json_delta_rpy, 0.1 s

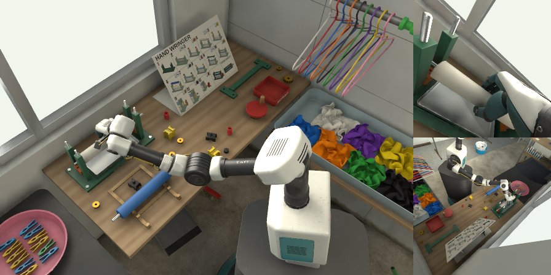R 778 -268 96, 11 -9 -99, 87 -48 14, 36, tips 15 21 124, 21 72 125, 4 72 125, -13 73 121, -28 72 110. Base. Camera 202 539 1255, 13 -61 -78, -98 -20 0

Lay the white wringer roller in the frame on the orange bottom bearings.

{"arm": {"position": {"x": -0.1, "y": -0.3, "z": -6.3}, "grip": 0.22}}
